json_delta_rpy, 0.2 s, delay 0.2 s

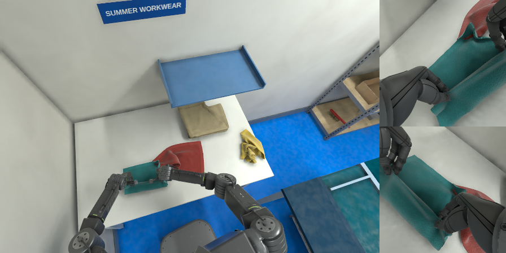R 500 23 37, -33 20 -92, 93 -9 -35, 3, tips 14 29 105, 16 44 106, 3 45 105, -11 39 102, -24 40 92. L 546 177 40, -36 1 -93, -90 26 35, 0, tips 12 -30 106, 18 -43 106, 3 -43 105, -11 -39 102, -23 -40 92. Base. Camera 213 36 1214, 40 -25 -88, -43 -90 6

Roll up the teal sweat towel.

{"right": {"position": {"x": 5.1, "y": -0.2, "z": -0.1}, "rotation": {"roll": -0.5, "pitch": -1.3, "yaw": 0.0}, "grip": 0.12, "thumb": {"thumb_x": -1.2, "thumb_y": -21.9, "thumb_z": 5.0}, "index": {"index_x": 1.1, "index_y": 20.9, "index_z": 4.5}, "middle": {"middle_x": -0.7, "middle_y": 16.2, "middle_z": 2.6}, "ring": {"ring_x": -1.1, "ring_y": 15.7, "ring_z": 1.2}, "little": {"little_x": -1.7, "little_y": 16.4, "little_z": 1.7}}, "left": {"position": {"x": 4.5, "y": -1.6, "z": -0.1}, "rotation": {"roll": 0.0, "pitch": -1.6, "yaw": -0.2}, "grip": 0.08, "thumb": {"thumb_x": -1.2, "thumb_y": 23.9, "thumb_z": 4.9}, "index": {"index_x": 1.1, "index_y": -20.8, "index_z": 4.4}, "middle": {"middle_x": -0.3, "middle_y": -16.8, "middle_z": 1.5}, "ring": {"ring_x": 0.0, "ring_y": -16.8, "ring_z": 1.1}, "little": {"little_x": -1.6, "little_y": -16.2, "little_z": 1.5}}}
